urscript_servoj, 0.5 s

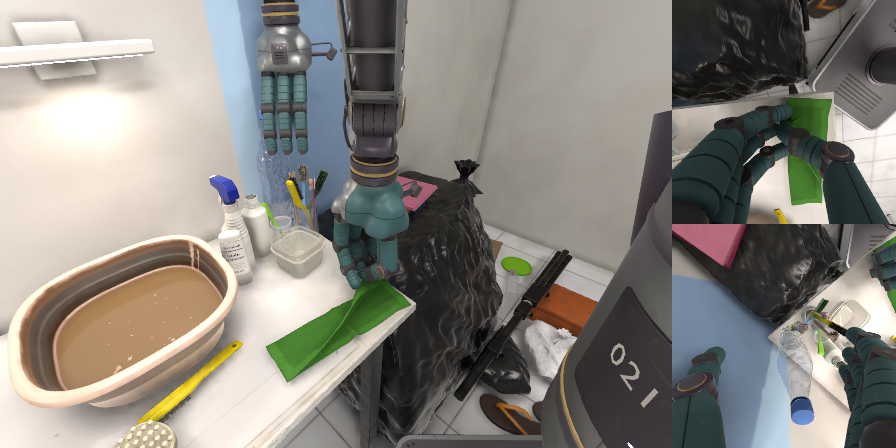R joints 35 33 -7 88 -16 46 -121, 567 -687 282, 0 0 -100, 0 100 0, 202, tips 0 -119 232, 37 116 235, 0 116 235, -37 116 235. L joints -41 81 14 94 -59 33 45, 383 -375 50, 2 -2 -100, -54 84 -3, 0, tips 0 2 227, 37 1 230, 0 -19 238, -37 1 230. Torso joints 192. Camera 425 146 519, 4 -84 -54, -100 -2 -4
servoj([0.6156, 0.5792, -0.1218, 1.5394, -0.2752, 0.8094, -2.1126]) # right
rq_move(0) # right
set_thumb([0.000, -0.119, 0.232]) # right
set_index([0.037, 0.116, 0.235]) # right
set_middle([0.000, 0.116, 0.235]) # right
set_ring([-0.037, 0.116, 0.235]) # right
servoj([-0.7185, 1.4193, 0.2400, 1.6380, -1.0260, 0.5721, 0.7866]) # left
rq_move(255) # left
set_thumb([0.000, 0.002, 0.227]) # left
set_index([0.037, 0.001, 0.230]) # left
set_middle([0.000, -0.019, 0.238]) # left
set_ring([-0.037, 0.001, 0.230]) # left
set_torso([0.192])

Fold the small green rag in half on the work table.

servoj([0.6158, 0.5792, -0.1216, 1.5391, -0.2747, 0.8106, -2.1129]) # right
servoj([-0.7122, 1.4414, 0.2501, 1.5862, -1.0151, 0.5907, 0.7560]) # left
set_thumb([0.000, -0.009, 0.221]) # left
set_index([0.037, 0.003, 0.230]) # left
set_middle([0.000, 0.003, 0.229]) # left
set_ring([-0.037, 0.002, 0.230]) # left
